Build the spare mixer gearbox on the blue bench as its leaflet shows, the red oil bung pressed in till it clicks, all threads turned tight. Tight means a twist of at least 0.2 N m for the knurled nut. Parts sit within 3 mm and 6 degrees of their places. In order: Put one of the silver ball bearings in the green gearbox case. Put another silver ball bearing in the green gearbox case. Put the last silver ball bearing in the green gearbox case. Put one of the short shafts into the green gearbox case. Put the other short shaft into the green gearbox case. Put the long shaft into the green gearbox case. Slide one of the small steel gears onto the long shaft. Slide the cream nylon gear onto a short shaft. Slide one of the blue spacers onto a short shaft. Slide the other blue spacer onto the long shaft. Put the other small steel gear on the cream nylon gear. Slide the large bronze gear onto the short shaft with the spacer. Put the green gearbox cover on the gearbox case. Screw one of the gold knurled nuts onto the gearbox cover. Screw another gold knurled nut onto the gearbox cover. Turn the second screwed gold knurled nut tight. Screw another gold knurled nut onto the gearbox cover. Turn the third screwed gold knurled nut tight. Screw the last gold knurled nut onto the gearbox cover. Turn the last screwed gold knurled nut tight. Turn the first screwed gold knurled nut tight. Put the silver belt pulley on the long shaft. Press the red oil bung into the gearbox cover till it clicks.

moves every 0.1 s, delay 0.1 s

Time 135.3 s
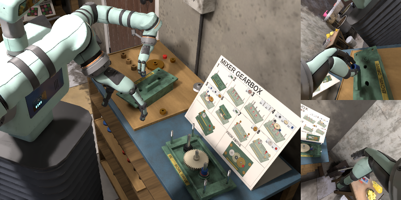C540 R486635399500600500593500463081t513490603i518589604m503590605e413609355 L494716545499600501521499598015t513474604i520447605m505447605e434674597

L523493452
L523493452
L524493451e546502481
L524493451e546509476
L524493451e544515472
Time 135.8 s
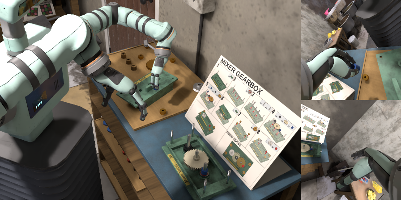C540 R486635399500600500593500463081t513490603i518589604m503590605e413609355 L508713519499600501521499598015t513474604i520447605m505447605e460671590

L524492451
L524492451t499489497
L524493451
L523493451
L523494450
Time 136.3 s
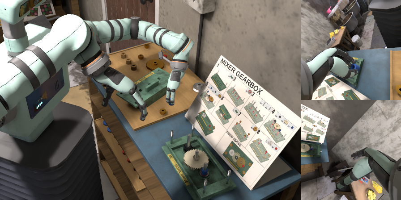C540 R486635399500600500593500463081t513490603i518589604m503590605e413609355 L522710492499600501521499598015t512475604i520448605m505447605e483678572

L524496451
L523499452
L521503456
L514510469
L507514483
